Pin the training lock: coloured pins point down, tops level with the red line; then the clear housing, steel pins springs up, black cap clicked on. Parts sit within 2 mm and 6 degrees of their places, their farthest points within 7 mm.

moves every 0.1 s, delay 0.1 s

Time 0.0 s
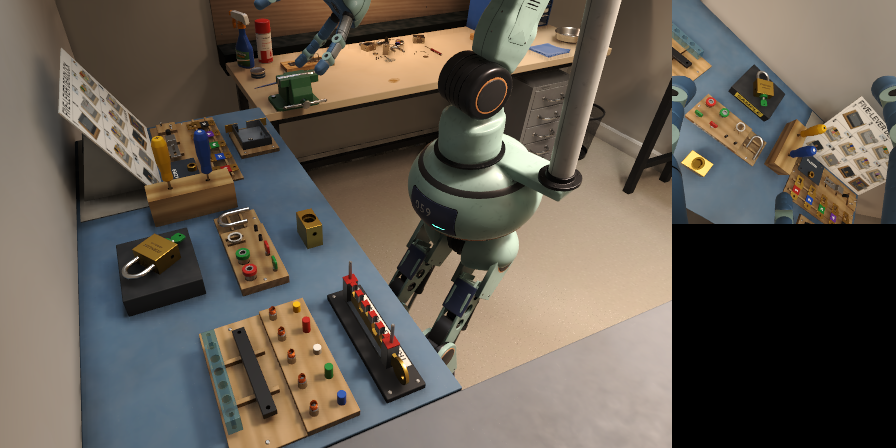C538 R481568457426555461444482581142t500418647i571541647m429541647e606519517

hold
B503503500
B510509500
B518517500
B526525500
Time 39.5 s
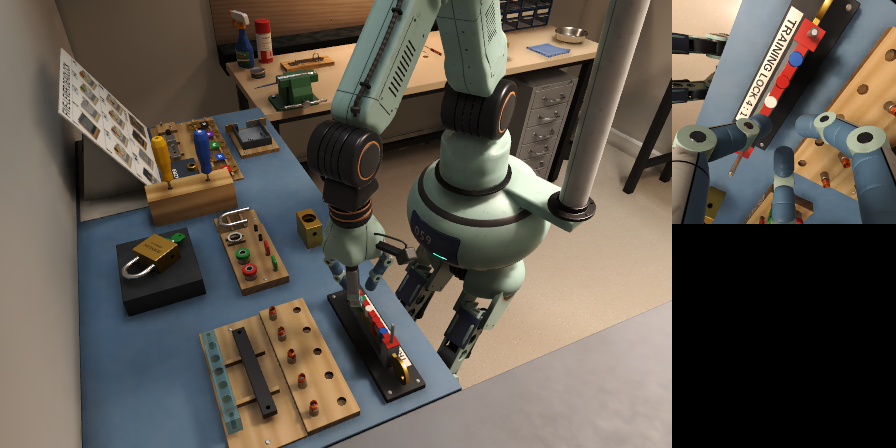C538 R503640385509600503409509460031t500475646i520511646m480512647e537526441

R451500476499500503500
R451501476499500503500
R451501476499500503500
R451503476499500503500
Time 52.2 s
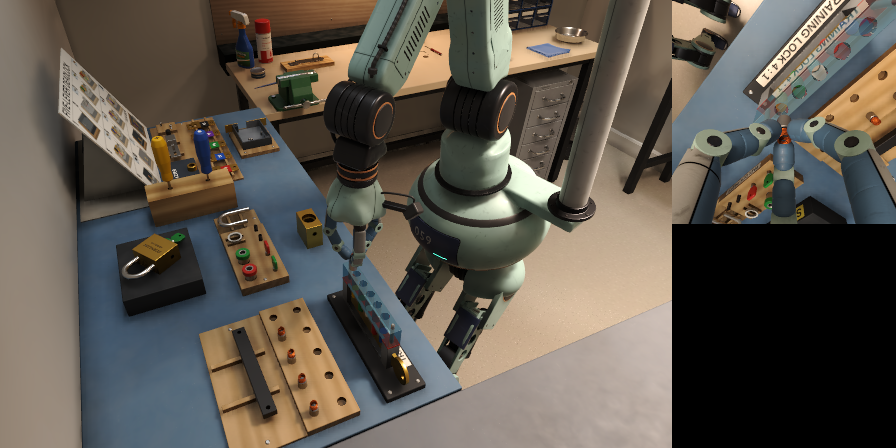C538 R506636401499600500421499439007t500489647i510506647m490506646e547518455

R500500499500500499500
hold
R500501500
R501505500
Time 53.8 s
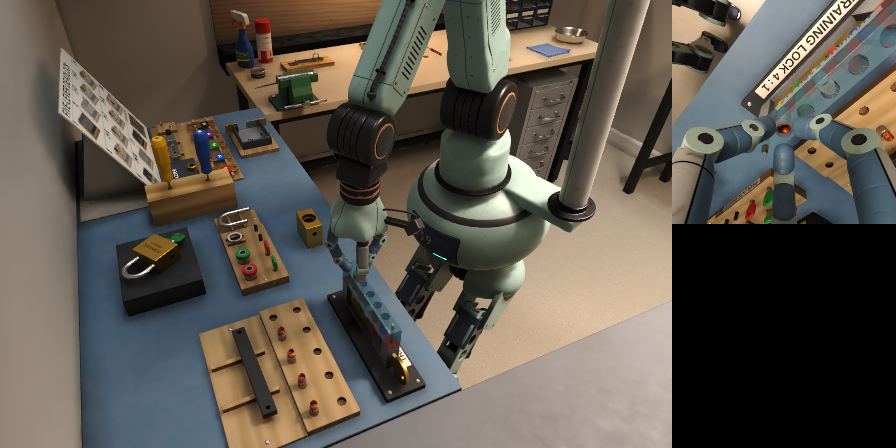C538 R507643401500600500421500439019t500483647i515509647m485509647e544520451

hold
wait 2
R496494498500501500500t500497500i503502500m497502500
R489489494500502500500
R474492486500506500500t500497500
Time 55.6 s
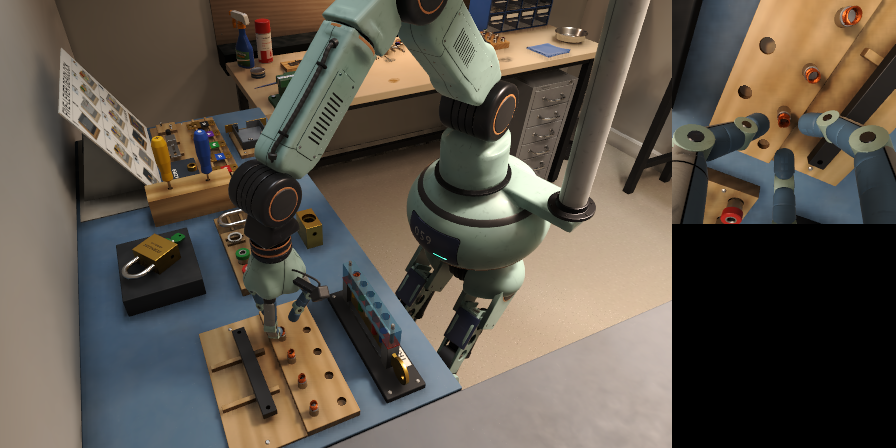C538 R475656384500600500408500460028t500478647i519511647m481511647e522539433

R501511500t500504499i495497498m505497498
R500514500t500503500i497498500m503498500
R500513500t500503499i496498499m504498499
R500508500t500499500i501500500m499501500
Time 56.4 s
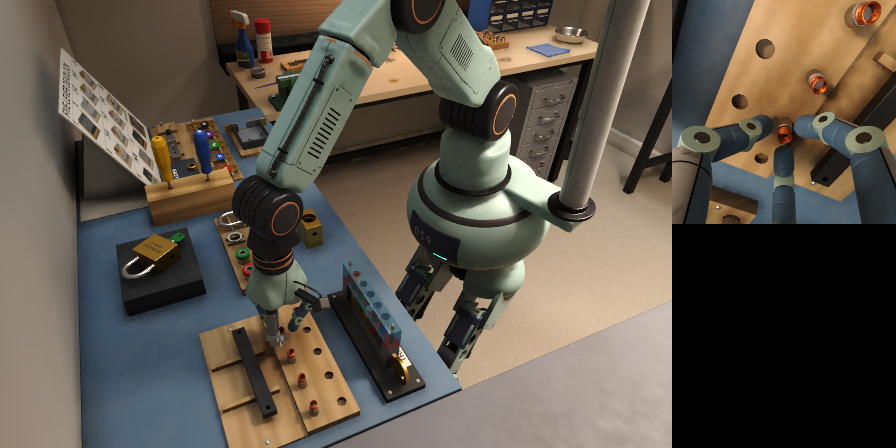C538 R475662384500600500408500460020t500483647i516509647m484509647e520541431

Rt500506500i496498500m505497500
Rt500505500i495497500m505497500
Rt500505500i495497500m505497500
Rt500501500i495497500m501500500
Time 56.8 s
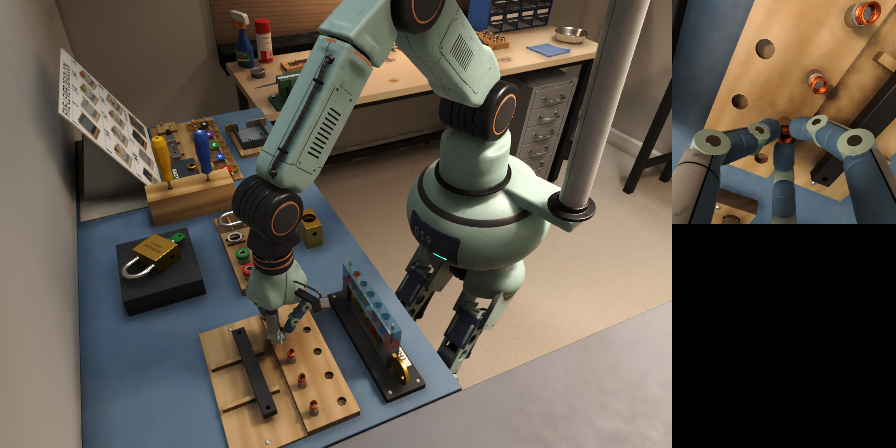C538 R475662384500600500408500460009t500488647i512506647m488507647e520541431

Rt500503498i495498497m505497497
Rt500506496i492496494m509495494
R500499500t500505497i494497496m507496496
R500491500
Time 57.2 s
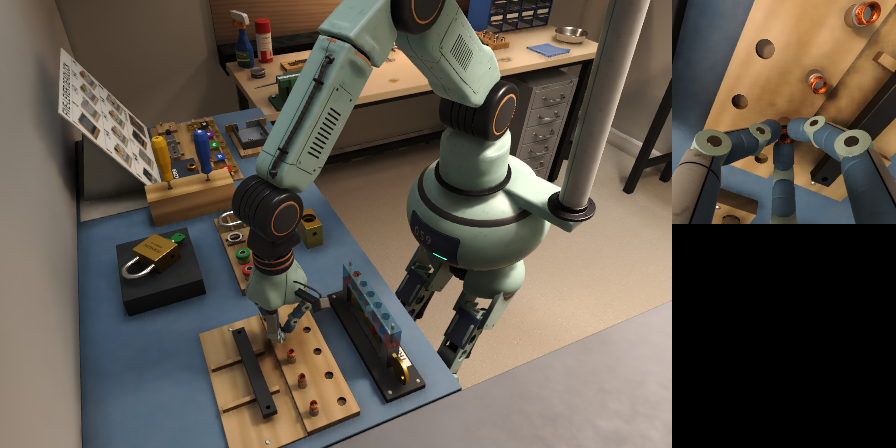C538 R475662384500600500408500460007t500489646i511506647m489506647e520541431

R501481500
R504467501
R508457503
R519455506
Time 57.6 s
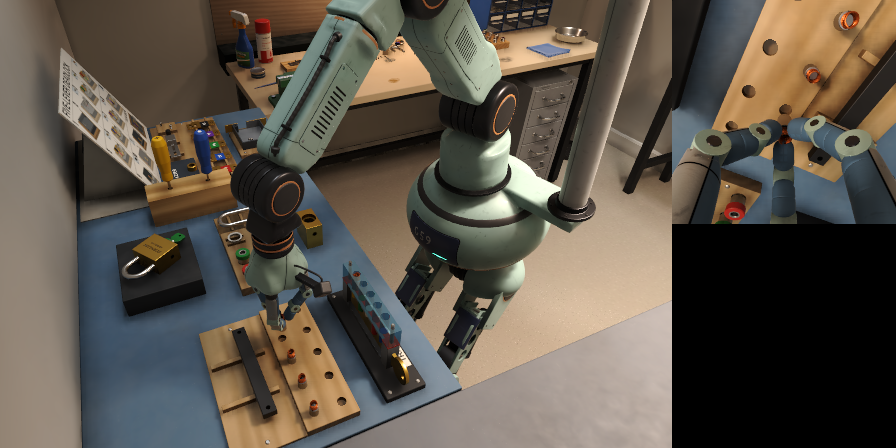C538 R476652384500600500408500460007t500489646i511506647m489506647e523537434

R531461510t500505498i493496496m507496496
R540474513t500506497i492496495m508496495
R547485515i491496495m509495495
R548494516
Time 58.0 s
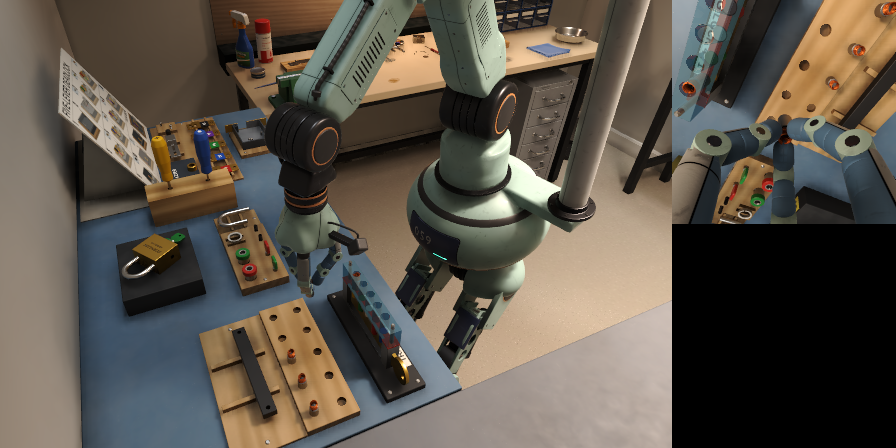C538 R493637389499600499408499460007t500489646i511505646m489506646e538524446

R547498515i492496496
R536500512
R525500508
R512500503
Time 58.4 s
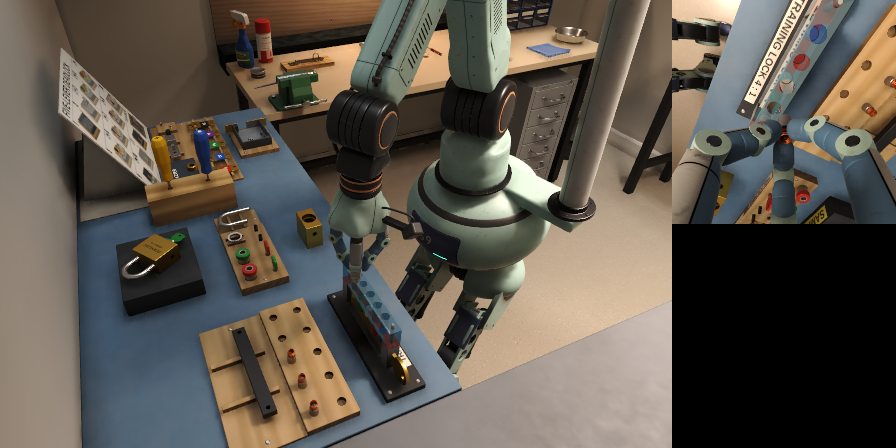C538 R508636395499600500408499460007t500489646i511506646m489506646e545519451

hold
R500501500
hold
hold
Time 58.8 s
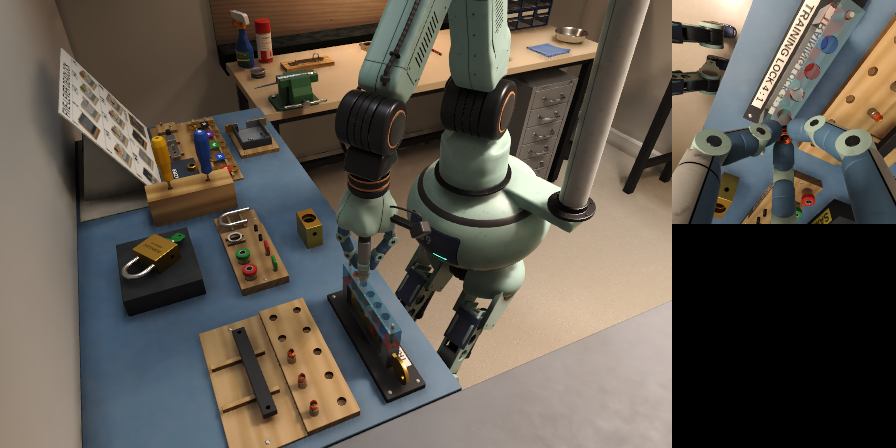C538 R510636395500600500408500460007t500489646i511506646m489506646e546519453

hold
R500505501
R500509501
R500511500
R499510499
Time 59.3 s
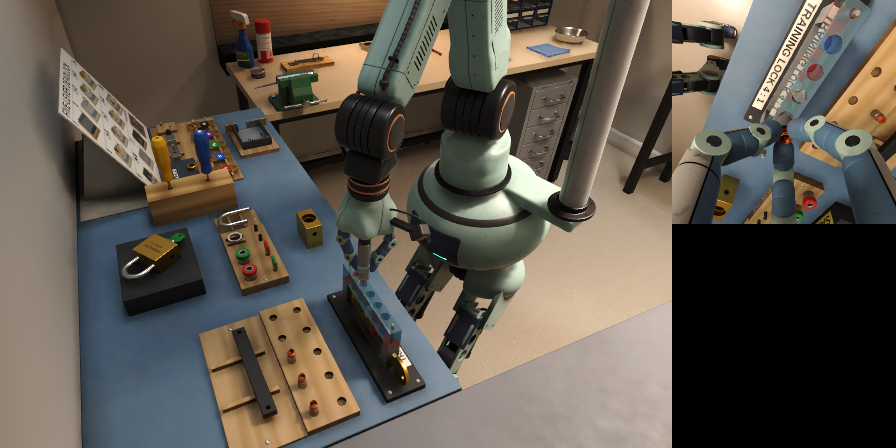C538 R510639395500600500408500460007t500489646i511506646m489506646e545519451

R499510500
R500510500t500504498i494497497m506497497
R500507500t500501499i498499499m502499499
Rt500499500i501501500m499501500
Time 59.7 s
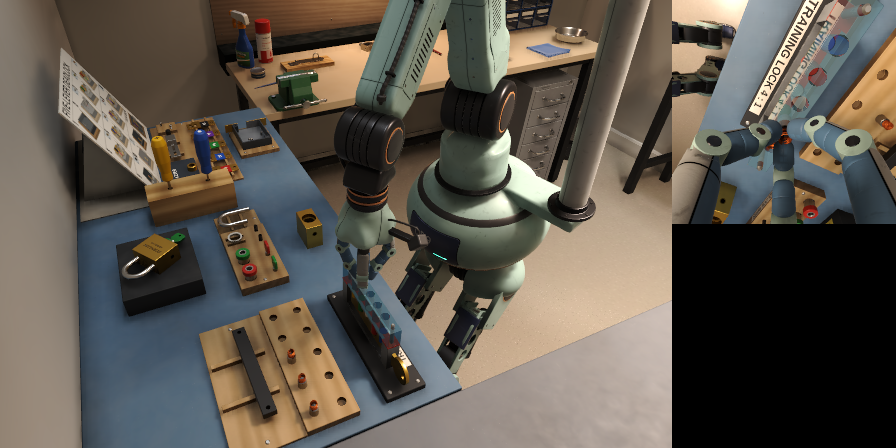C538 R510643395500600500408500460007t500489646i511506646m489506646e544520449

Rt500497500i503502500m497502500
Rt500495500i504502500m496502500
Rt500494500i504503500m496502500
hold
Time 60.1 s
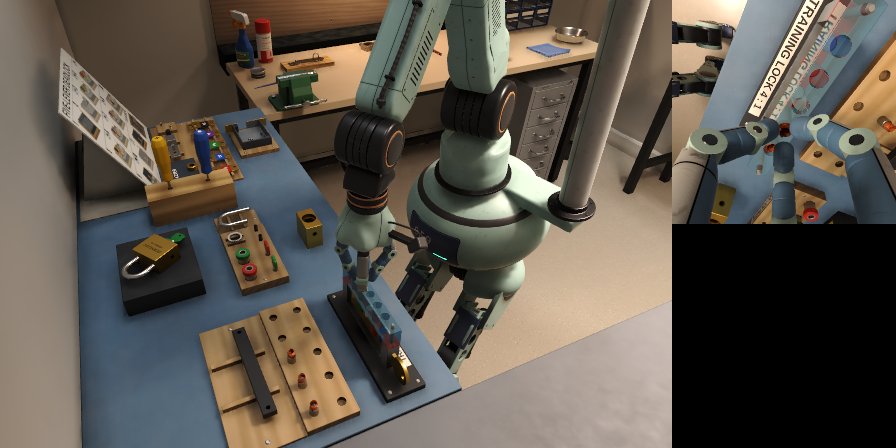C538 R510643395500600500408500460015t500485646i514508647m486508647e543521449

hold
hold
hold
R499494499t500496500i503502500m497502500
R495490496
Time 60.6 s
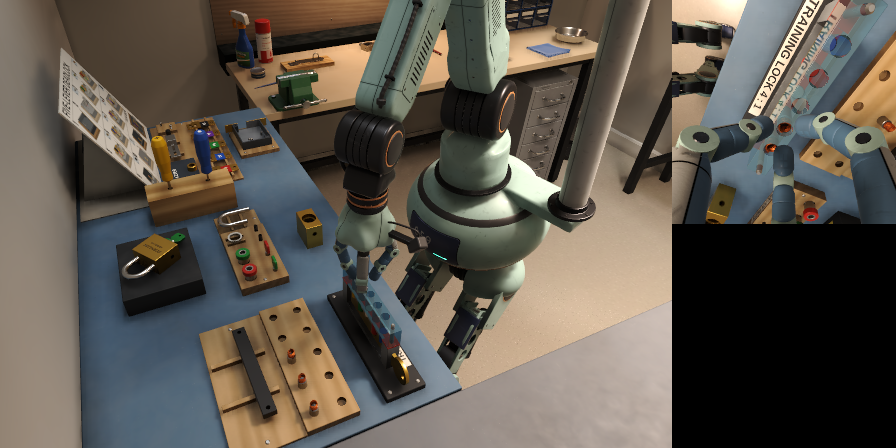C538 R509643395500600500408500460021t500482646i516509647m484509647e544520449

R484492488
R472498479
R464501473
R462504471
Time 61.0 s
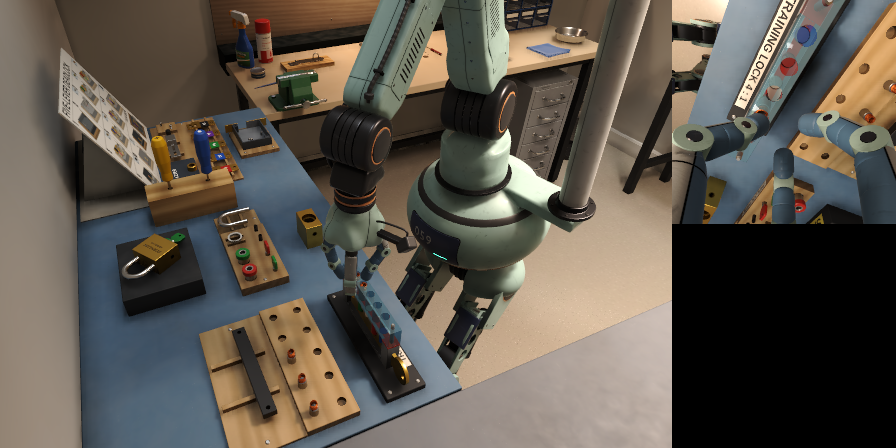C538 R503640390500600500408500460028t500478646i519511647m481511647e541522446

R464511473
R467519475
R472527479
R477531482
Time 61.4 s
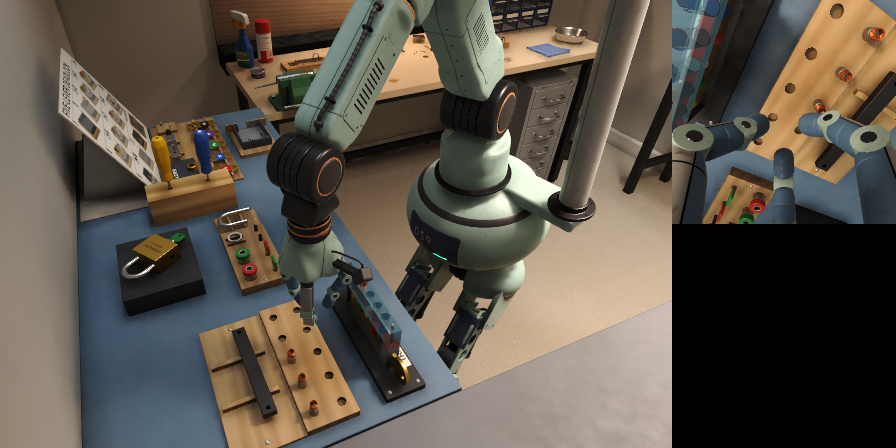C538 R488645378501600500408501460028t500478646i519511647m481511647e531532435

R484525488
R491516493
R496508497
R499502499
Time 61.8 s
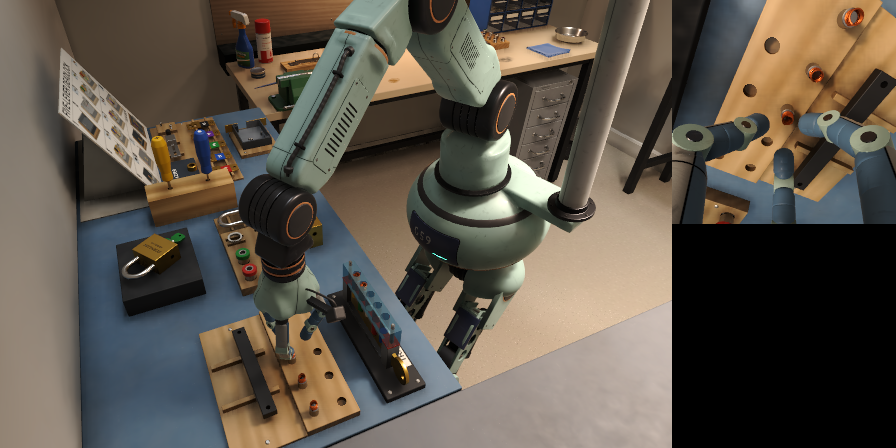C538 R480656373500600500408500460028t500478646i519511647m481511647e523542428

hold
hold
R500506500t500504500i497498500m503498500
R500512500t500503499i496497498m505498498
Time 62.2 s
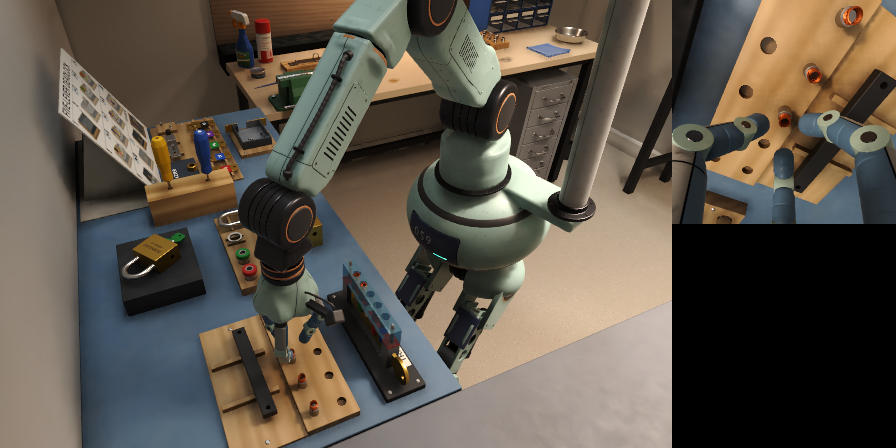C538 R480657372500600500408500460027t500479646i519511647m481510647e523542427

R500514500t500503500i497498500m503499500
R500513500t500502500i497498499m503498499
R500508500t500498501i501501501m499500501
Rt500502499i496498498m504498498
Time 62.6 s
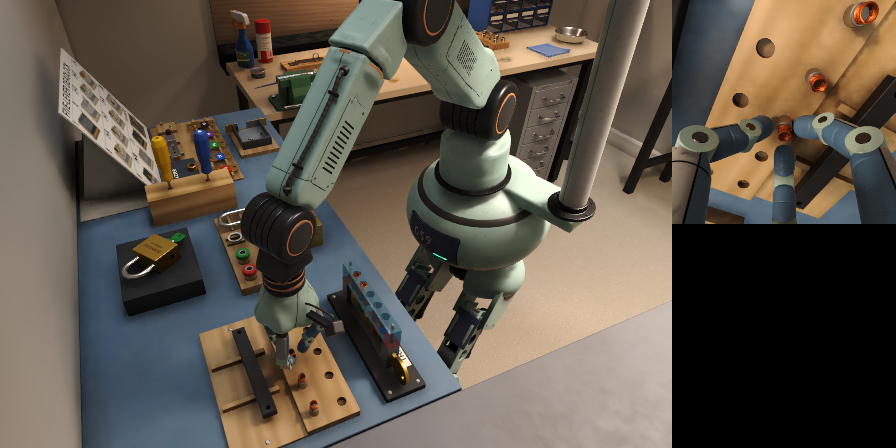C538 R480662372500600500408500460020t500481646i515509646m485509646e522544426

Rt500500501i501501501m499501501
R500500500t500504501i497498501m503498501
Rt500504501
Rt500506500i496498500m504497500
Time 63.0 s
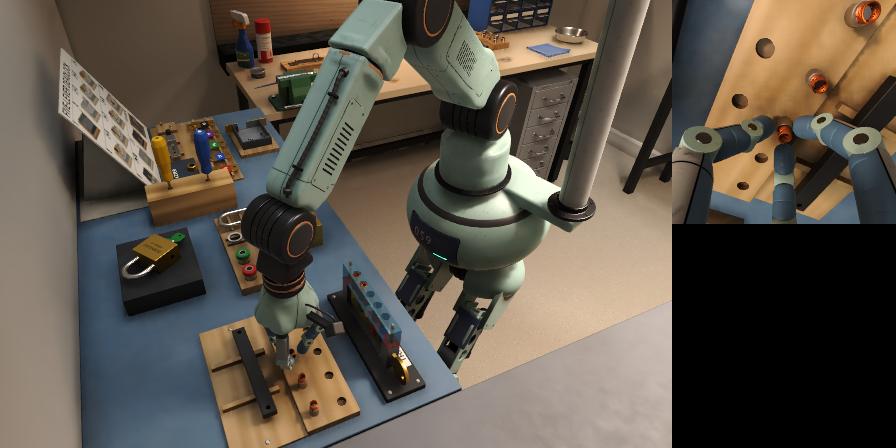C538 R480662372500600500408500460017t500483647i514508647m486508647e522544426

Rt500506500i495497500m505497500
Rt500506500i495497500m505497500
Rt500502499i498499499m502499499
Rt500505497i494497496m506497496
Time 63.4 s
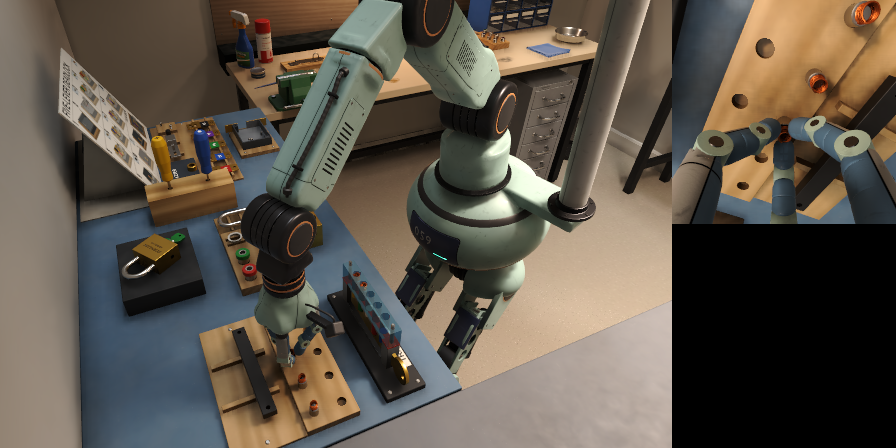C538 R480662372500600500408500460008t500488648i511506648m489506648e522544426

Rt500507496i491495494m509495494
R500496500t500507496
R500487500
R502474501
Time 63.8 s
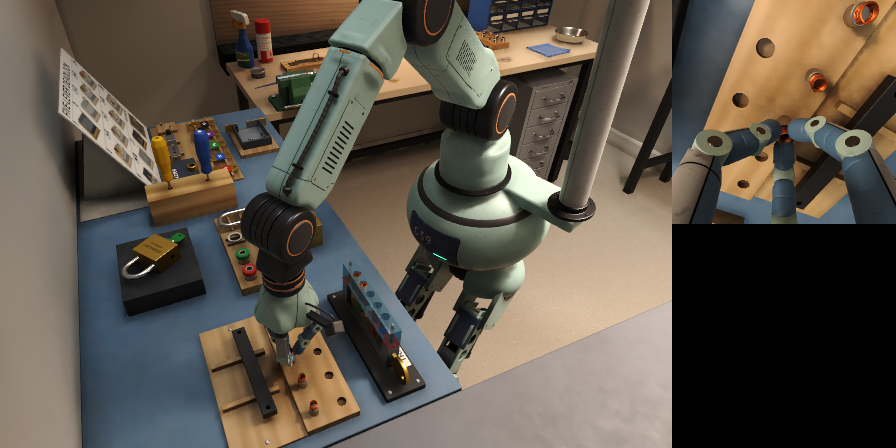C538 R480661372500600500408500460007t500489647i511506647m490506647e522544426

R505461502
R513455507
R523457512
R533467517
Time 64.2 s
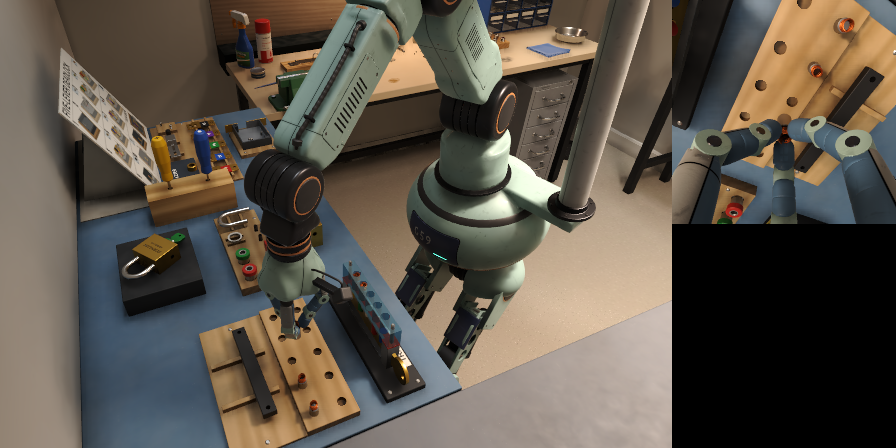C538 R485642375500600500408500460007t500489646i511506647m490506647e530533434

R541479521
R545490523
R546496523
R539499520
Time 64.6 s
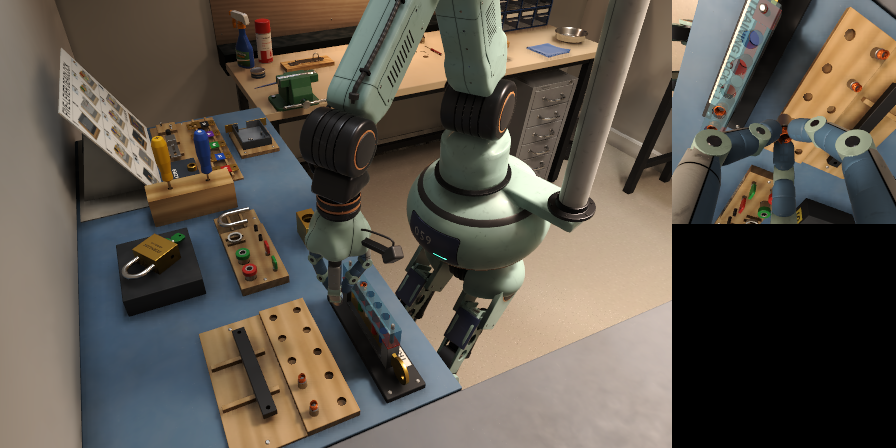C538 R504636385499600500408499460007t500489646i511506647m490506647e542522445

R528500515
R516501508
R507500503
R501500500
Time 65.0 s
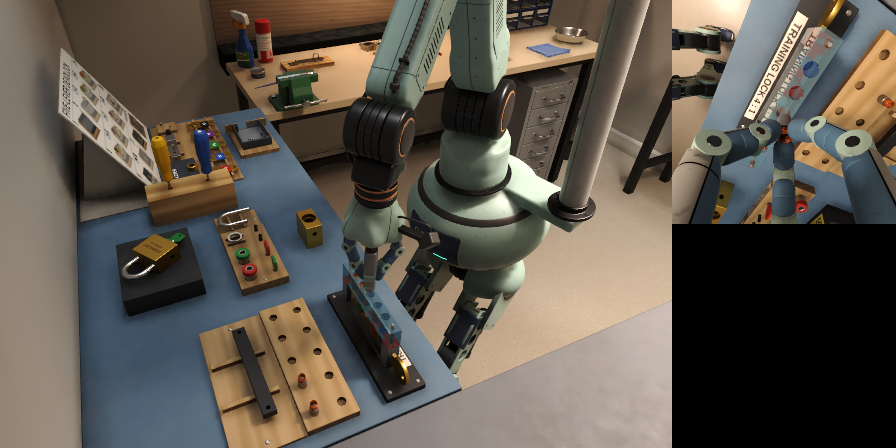C538 R512636389500600500408499460007t500489646i511506647m490506647e546520449

hold
hold
R499505500
R499510500
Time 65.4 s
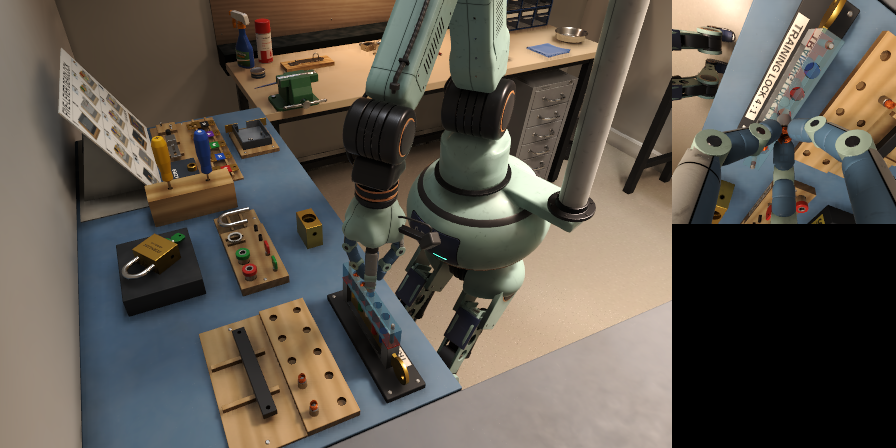C538 R512637389500600500408500460007t500489646i511506647m490506647e545520449

R500511500
R500510500
R500511500
R500511500t500504498i494496497m506497497
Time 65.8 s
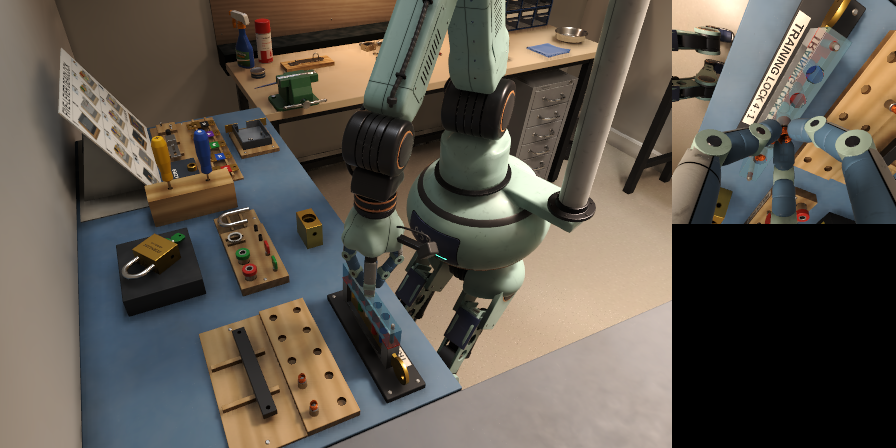C538 R512642389500600500408500460007t500489646i511506647m490506647e544521446

R500507500t500501499i498499499m502499499
Rt500499500i501501500m499501500
Rt500497500i503502500m497502500
Rt500495500i504503500m496503500
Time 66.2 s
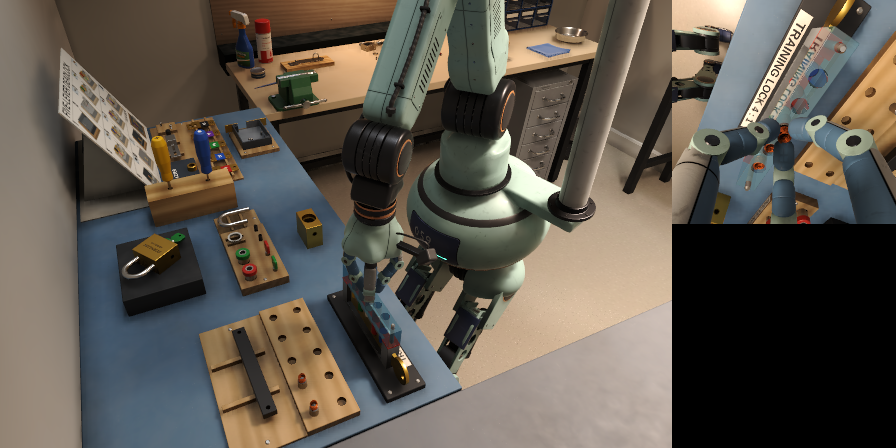C538 R512644389500600500408500460011t500487647i512507647m488507647e543522446

Rt500494500i505503500m495503500
Rt500496500i503502500
Rm498501500
hold
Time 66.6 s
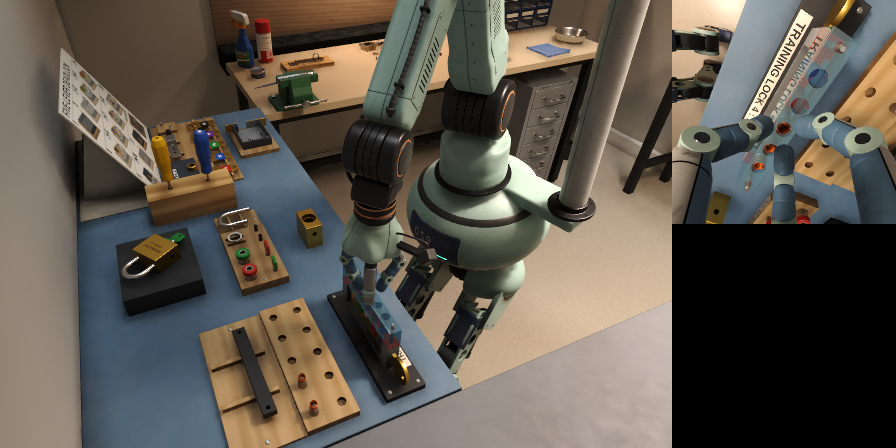C538 R512644389500600500408500460021t500481647i516509647m484509647e543522446

hold
R498494498t500497500i503502500m497502500
R495489495
R485492485
R474497474
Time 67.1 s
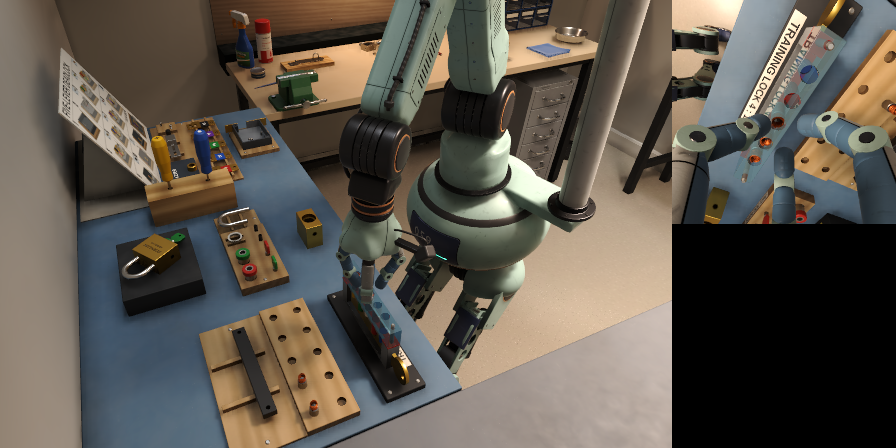C538 R510641388500600500408500460026t500479647i518511647m482511647e543522446

R468501467
R467504465
R468511466
R470519469
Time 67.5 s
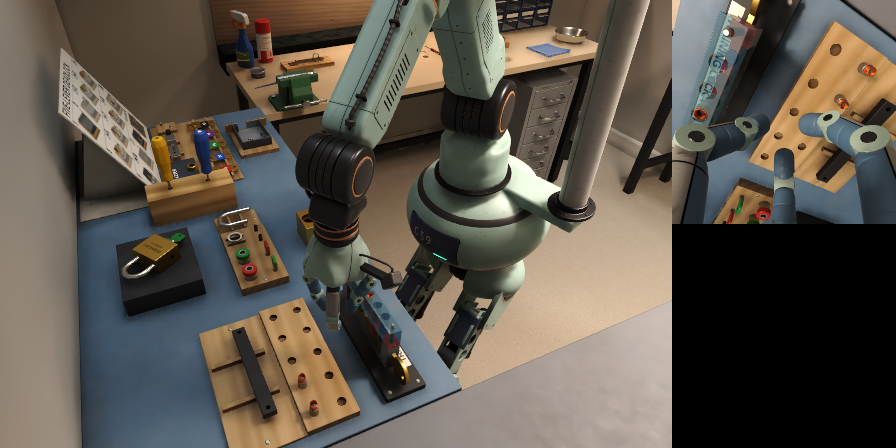C538 R497642373500600500408500460028t500478647i519511647m481511647e536529436

R474527473
R479530479
R485525485
R491517491
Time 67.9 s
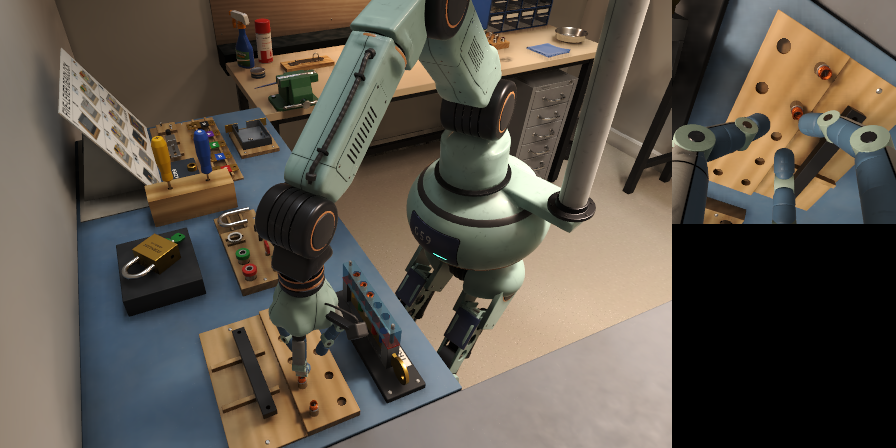C538 R487653363501600501408501460028t500478647i519511647m481511647e527541425

R496508496
hold
hold
hold
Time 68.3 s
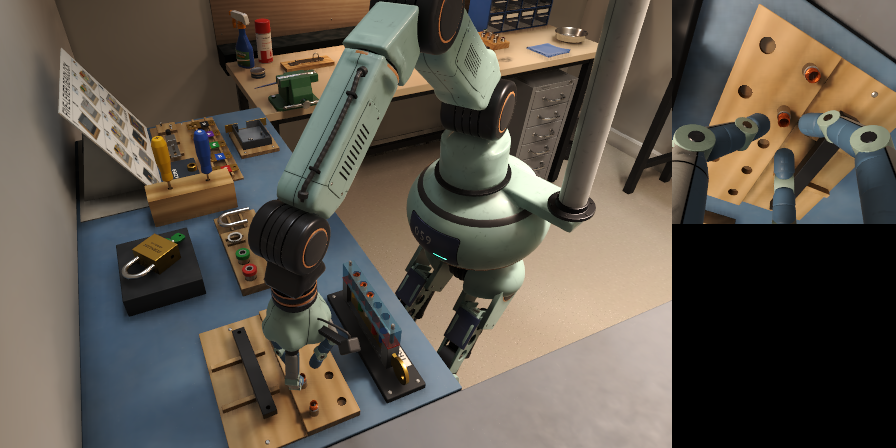C538 R485656361500600500408500460028t500478647i519511647m481511647e525545422

R500506500t500502499i497498499m503498499
R501512500t500506498i493496497m507496497
R501515500t500502499i498499499m502499499
R500513500t500503499i496497498m504498498
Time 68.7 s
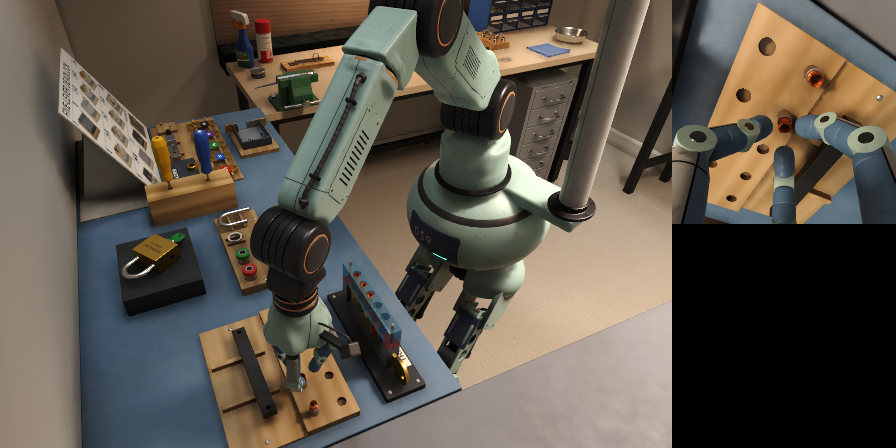C538 R485660361500600500408500460018t500482645i515509645m486509645e524547421

R500508500t500499501i501500501m499500501
Rt500503499i497498499m503498499
Rt500504498i495497498m505497498
Rt500500501i500500501m499500501
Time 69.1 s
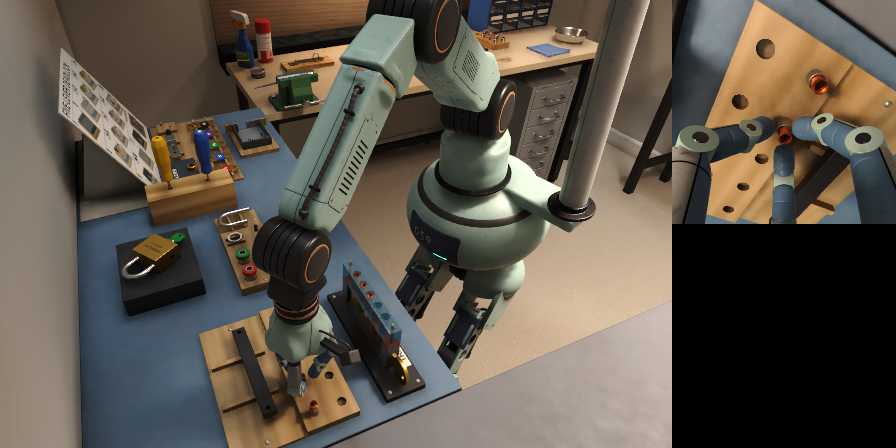C538 R485662361500600500408500460013t500484644i513507644m488507644e524548420

Rt500501500i498499500m502499500
Rt500502500i497498499m503498499
Rt500505499i495497498m505497498
Rt500504499m504498498
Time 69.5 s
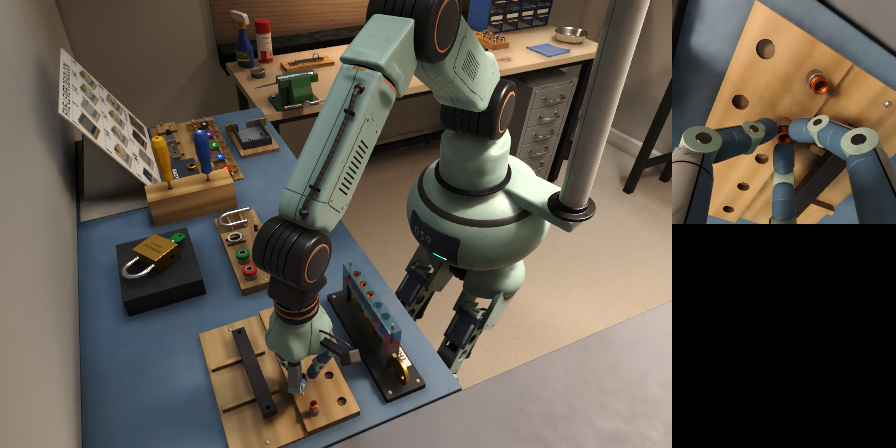C538 R485662361500600500408500460009t500486645i511506644m489506644e524548420

Ri496498498m504498498
R500499500t500503499i495498498
R500491500m504498498
R500481501
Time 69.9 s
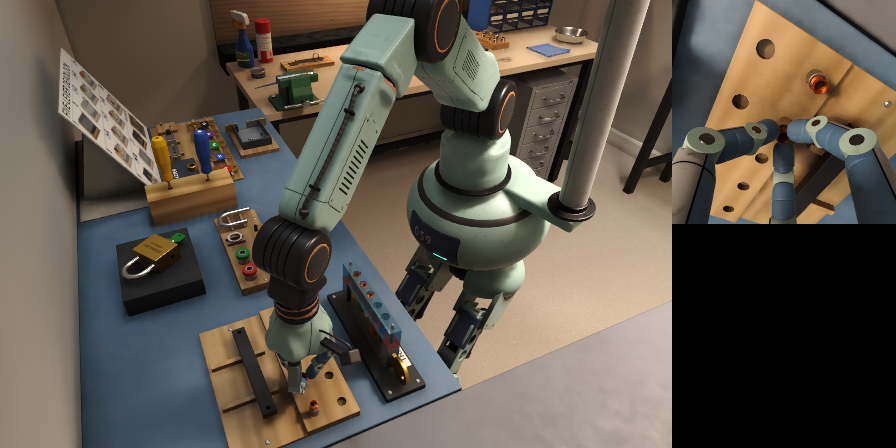C538 R485662361500600500408500460008t500487645i510506644m489506644e524548420

R503466503
R508456506
R517455512
R526461519
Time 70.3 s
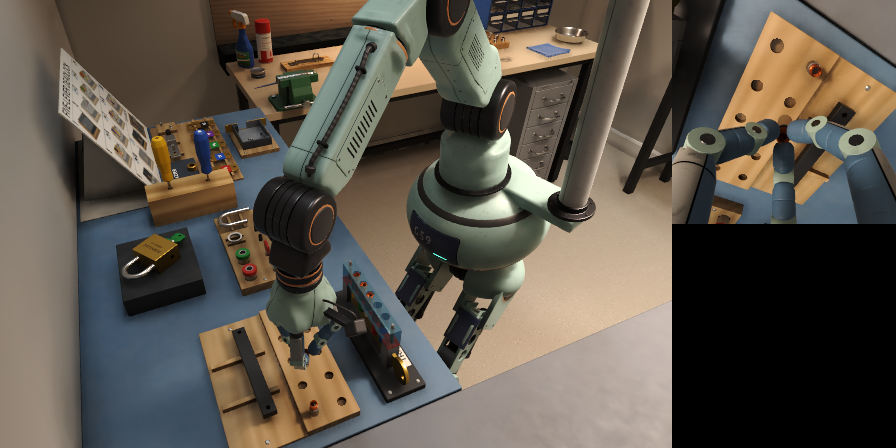C538 R487646363500600500408500460008t500487645i510506644m489506644e528541425

R535474526
R541486530
R542494531
R541498530
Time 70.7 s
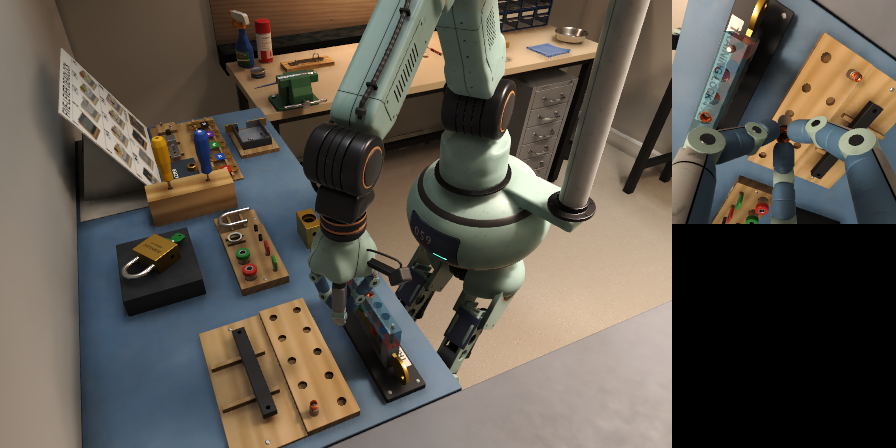C538 R505636376499600499408499460008t500487645i510506644m489506644e541525440

R531500523
R520501515
R510501507
hold
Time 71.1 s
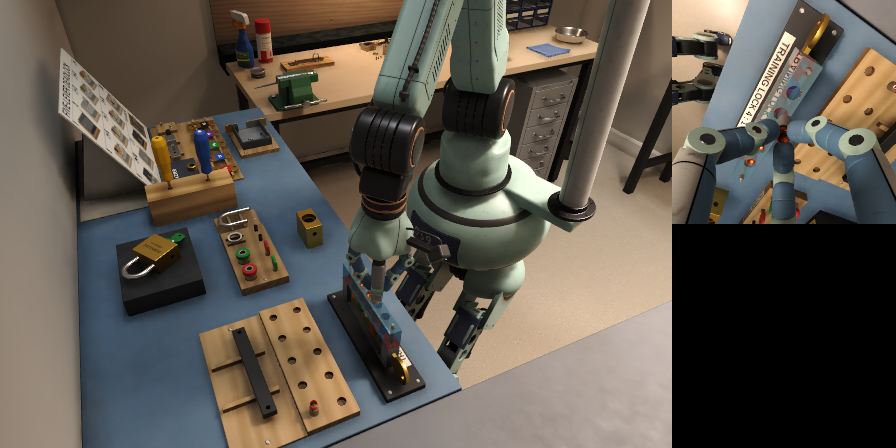C538 R515636383499600500408499460008t500487645i510506644m489506644e545521446

hold
hold
R498504500501500496500
R498508500502500493500
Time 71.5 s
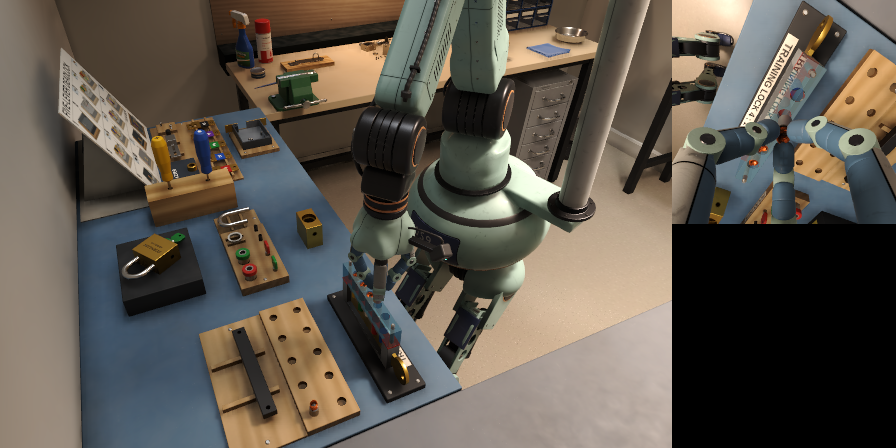C538 R515637383502600500408502460008t500487645i510506644m489506644e545522445

R498510499501500494500
R499510499
R500510500
R500511500i497498499m503499499
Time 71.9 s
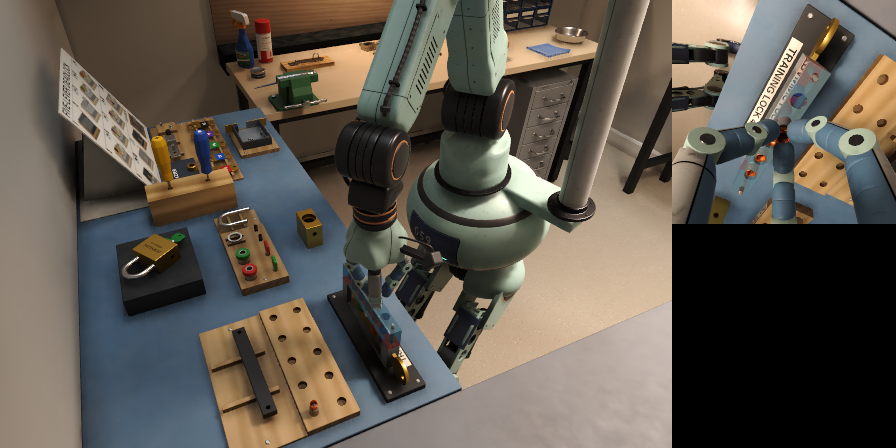C538 R514641383507600501409507460008t500487645i510506644m489506644e542523443

R500508500t500501500i499499500m501500500
Rt500499500i501501500m499500500
Rt500498500i501501500m498501500
hold
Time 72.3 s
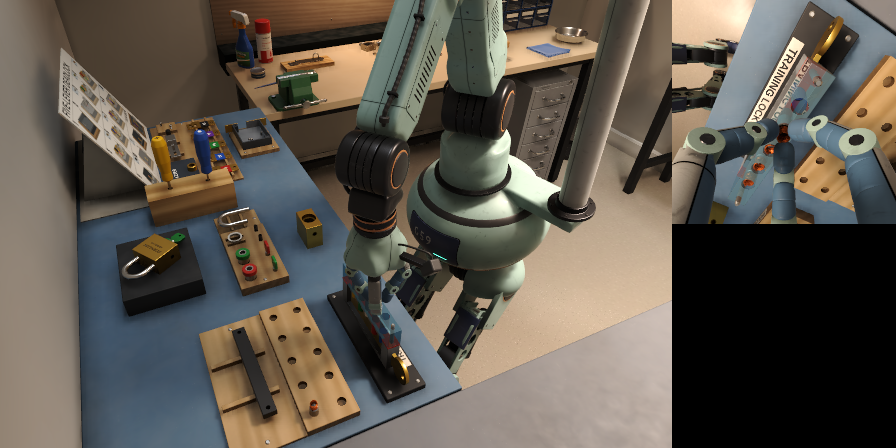C538 R514643383507600501409507460010t500486645i511506645m489506645e541524441

hold
Rt500498501i502501501m499501501
Rt500497501i503502501m498501501
Ri503502501m497502502
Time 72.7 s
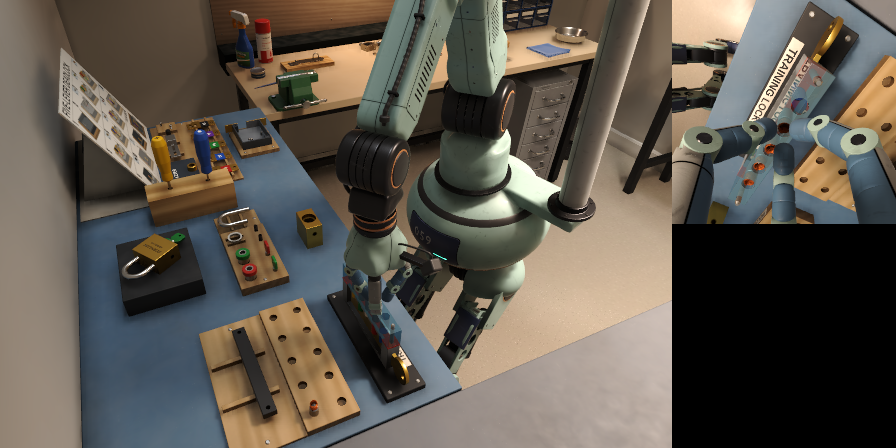C538 R514643383507600501409507460015t500484646i513507646m487508645e541524441

Ri503502501
hold
R500499499t500496500i504502500m496502500
R498494497i504502500
R495490493500501501500m497502500
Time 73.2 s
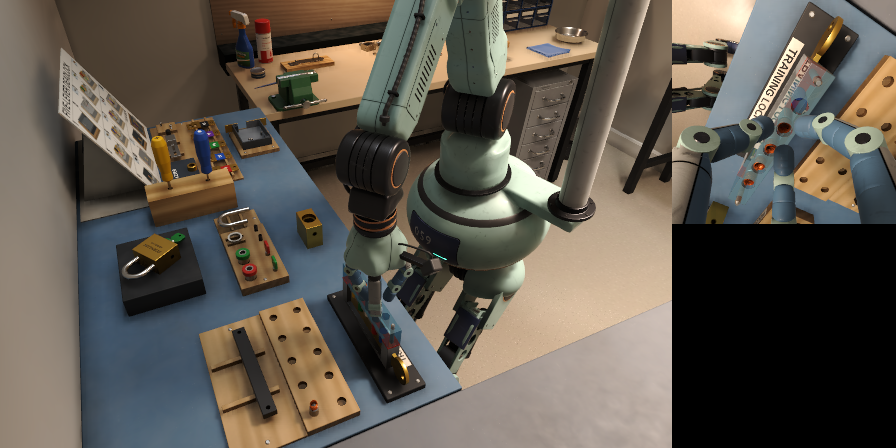C538 R514643383507600501409507460023t500480646i517510646m483510646e541524441

R486493482500504502500
R477498469500507502500
R472501462500508502500
R471503460500508502500
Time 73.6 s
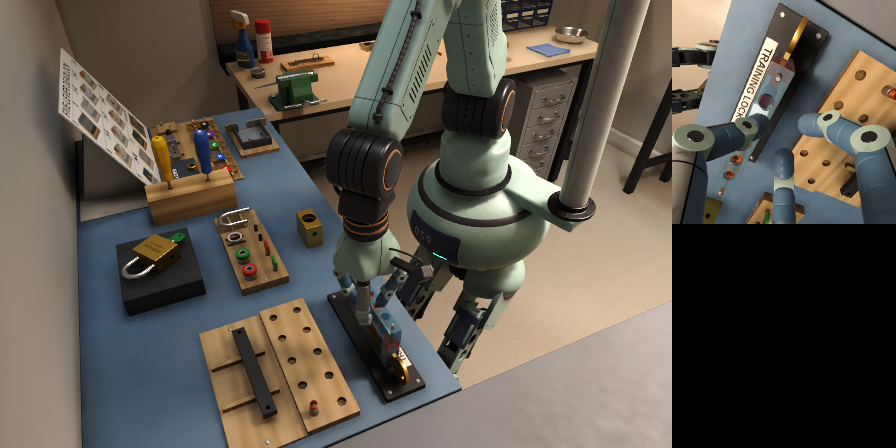C538 R509640375505600501406505466027t500479646i519511646m481511646e539527437

R471510461499508503500
R473519464499508503500
R477527468499507502500
R481531474499505502500
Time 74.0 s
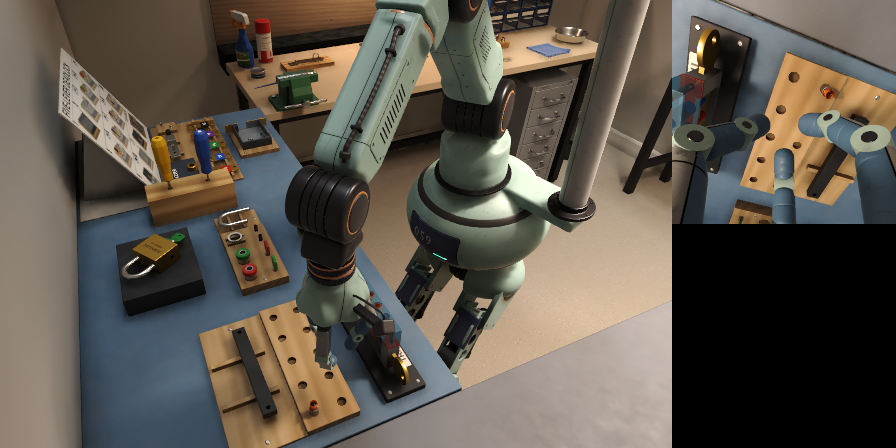C538 R497645358502600501403502477027t500479646i519511646m481511646e532539424

R486527482499504502500
R491518489
R496509495
hold
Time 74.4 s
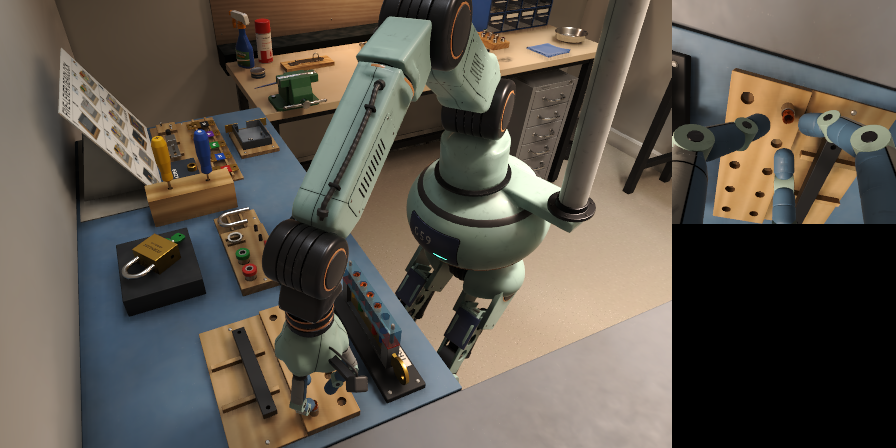C538 R490656350500600500401500483027t500479646i519511646m481511646e527550416

hold
hold
R500506500t500501500i498499500m502499500
R500511500t500504499i494497498m506496498
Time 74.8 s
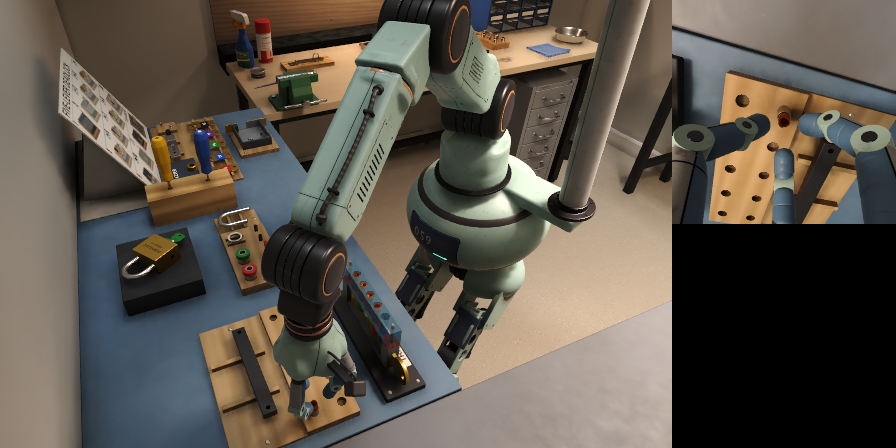C538 R490656349500600500401500483027t500479646i519511646m481511646e527551416

R501514500t500501500i499499500m501499500
R501513500t500504499i496497498m504497498
R500508500t500500501i500500501m500500501
Rt500503499i496498498m504498498
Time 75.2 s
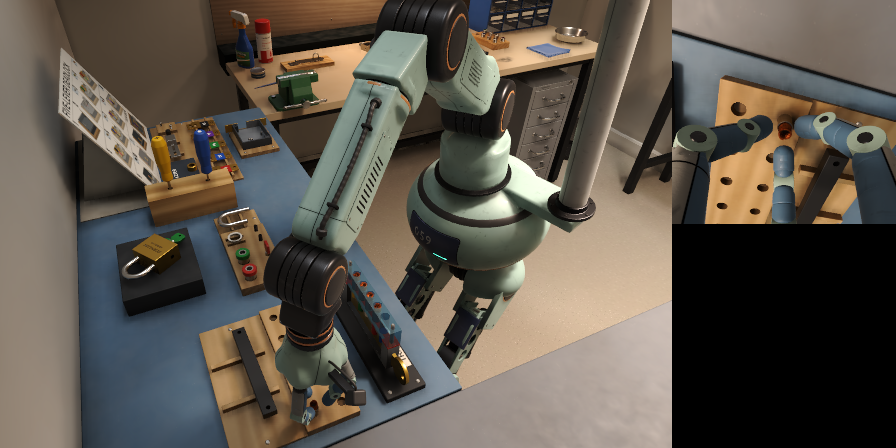C538 R490662349500600500401500483019t500482646i515508645m485508645e526553414

Rt500500501i500500501m500500501
Rt500504498i496498498m504498498
Rt500503501i499500502m501499502
Rt500503501i498499502m502499502
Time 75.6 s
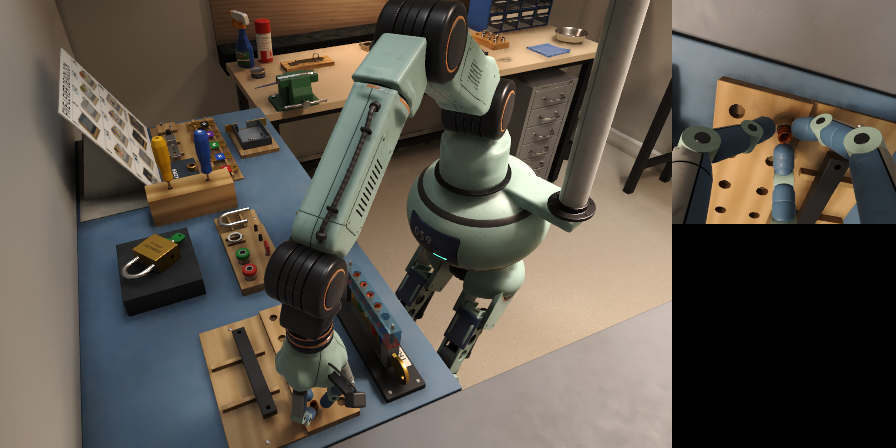C538 R490662349500600500401500483013t500485645i513507645m488507645e526553414

Rt500502502m502499502
Rt500504500i496498500m504498500
Rt500505500i495497500m505497500
Rt500506500i497498500m503498500
